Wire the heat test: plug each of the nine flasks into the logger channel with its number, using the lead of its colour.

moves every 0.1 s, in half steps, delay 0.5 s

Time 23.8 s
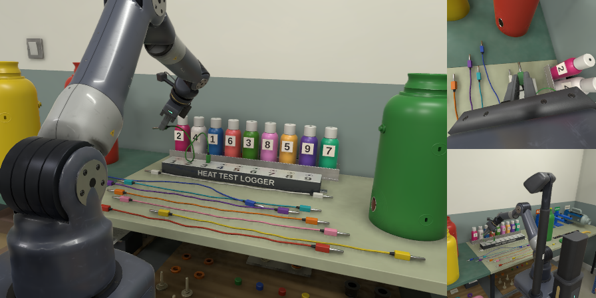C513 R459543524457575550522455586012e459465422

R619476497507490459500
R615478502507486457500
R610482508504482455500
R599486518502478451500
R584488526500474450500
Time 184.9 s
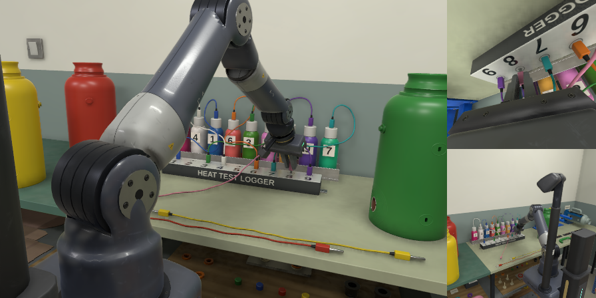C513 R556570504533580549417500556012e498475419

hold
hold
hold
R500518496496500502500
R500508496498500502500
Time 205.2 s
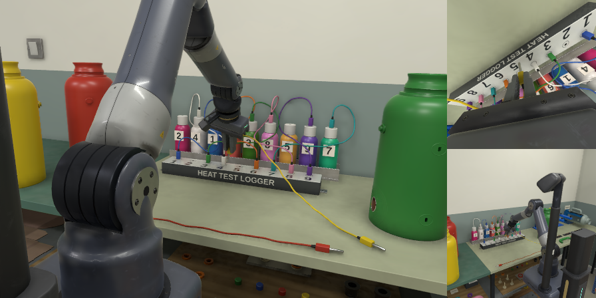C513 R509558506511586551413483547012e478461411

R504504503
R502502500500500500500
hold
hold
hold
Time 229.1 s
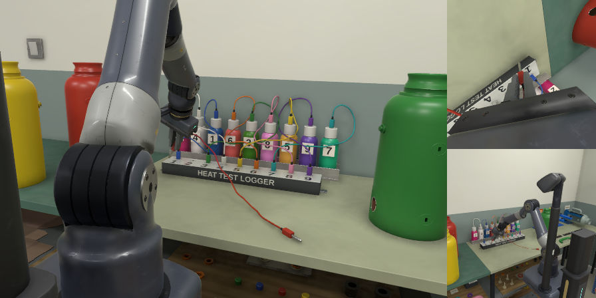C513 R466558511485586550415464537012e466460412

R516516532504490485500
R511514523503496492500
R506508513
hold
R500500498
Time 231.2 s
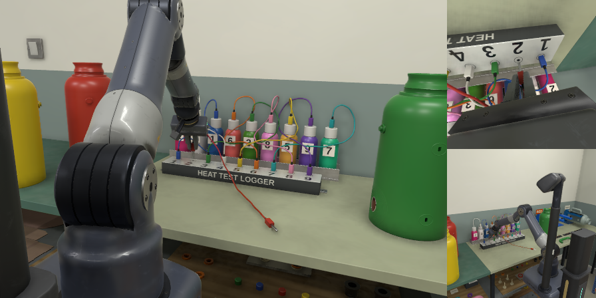C513 R477563532506580559401500511012e466472427

R500510498
R500514496
R500514498
R502508498
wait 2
R500510498
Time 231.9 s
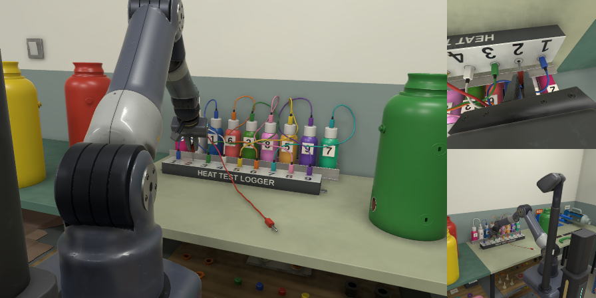C513 R478565533506580559401500511012e466472428

R500522498
R500526498498498500500
R502524498496498500500
R502524498496500500500
R502526498
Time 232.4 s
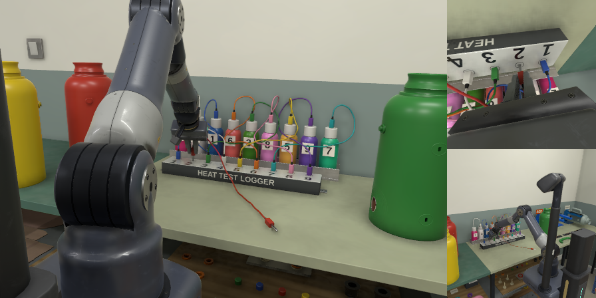C513 R478567533506580559401500511012e466473428

R500526498
R500526498
R501526496496500500500
R502530498494500501500
R502532498
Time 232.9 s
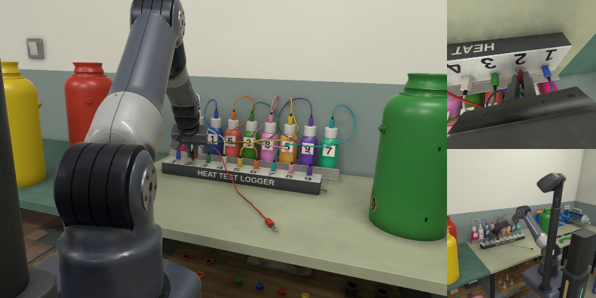C513 R478571533506580559400500510012e467475430

hold
hold
R502520498496500500500
R502508498
R502500498498500500500
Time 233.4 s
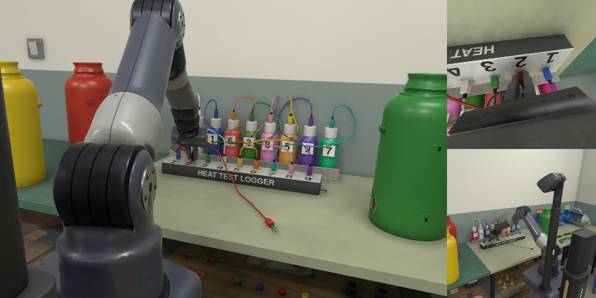C513 R478572533506580560401500510012e467476431

R502496498500500500500
R502494498
hold
hold
R502496498500500500524
R502498498
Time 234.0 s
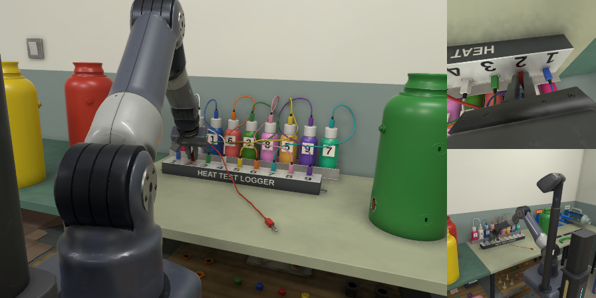C513 R478572533506580560400500510012e467476430

hold
R500500496
R499488488
R499476474
R504466451496496497500
R512460432487492492500
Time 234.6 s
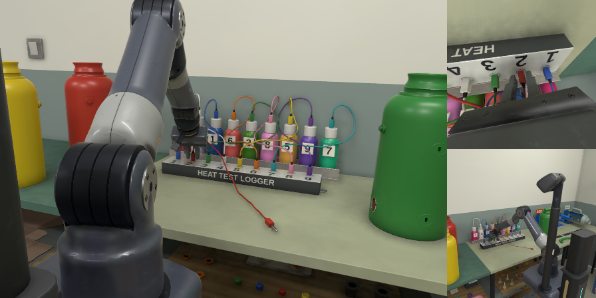C513 R478572533506580559400500510026e467475430

R526464414476486485500
R540474402469482480500
R551482395465484478500
R557488390463486480500
R561492390462488485500
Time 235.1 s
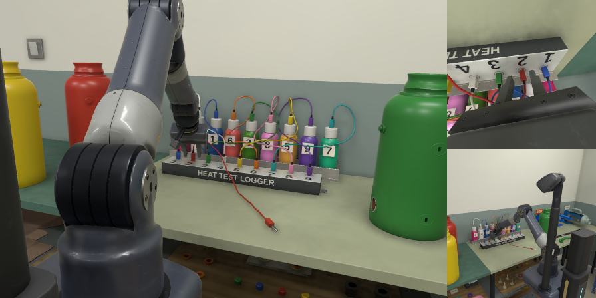C513 R478568527506581558400502509036e466470426

R563496393462492487500
R565502393462494487500
R565508393460496489500
R567510393459496491500
R565512395457498493500
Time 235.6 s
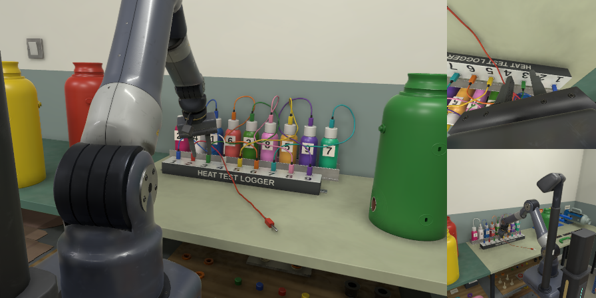C513 R488562501514592536402518492036e468460412

R566518397455498498500
R564522399454498500500
R561526406452500500500
R556528414452500502500
R548530430458500505500
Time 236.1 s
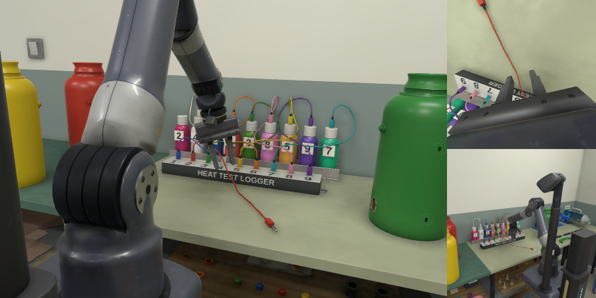C513 R505563473523597503405523479036e472456406

R539530441467500506500
R528528452476502505500
R522526463484504504500
R513520476490506503500
R506512485
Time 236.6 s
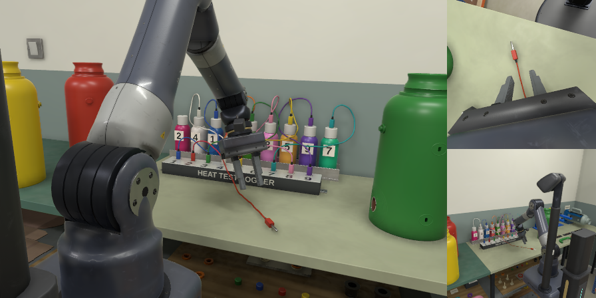C513 R521569447523590463406512470036e481461411

R503506492498502500500
hold
hold
hold
hold
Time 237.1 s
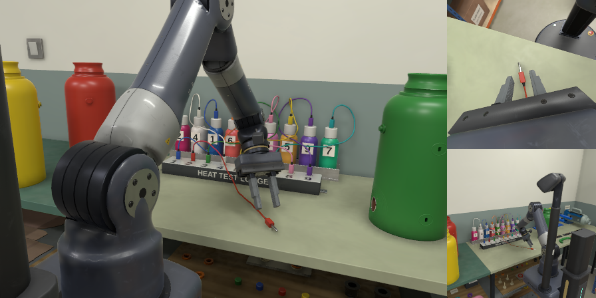C513 R529576436518582445404501471036e490469417

hold
hold
R498500500
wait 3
R504512501500500500487
R506526501
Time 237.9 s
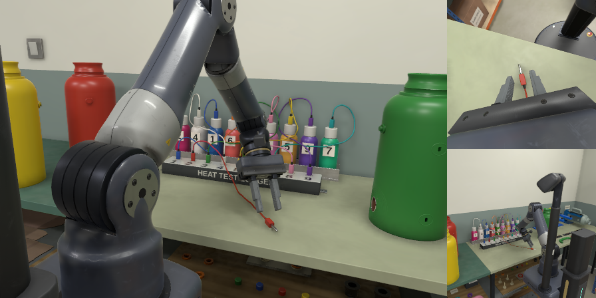C513 R529577435517581444404500472036e490469417

R504530501
R500528500
R500520498
R500512496
R500504498
hold
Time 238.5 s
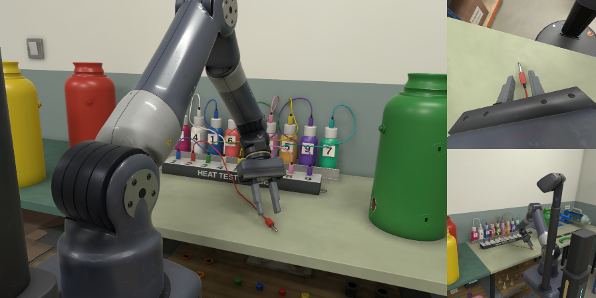C513 R530580436517581444404500472027e491471419

R500498500502500500477
hold
hold
hold
hold
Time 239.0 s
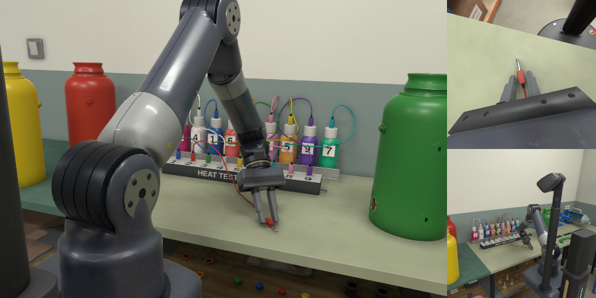C513 R530585436517581444404500472023e493474421

hold
R500490498
R498478500
R495458507506496497500
R488438518513494492500
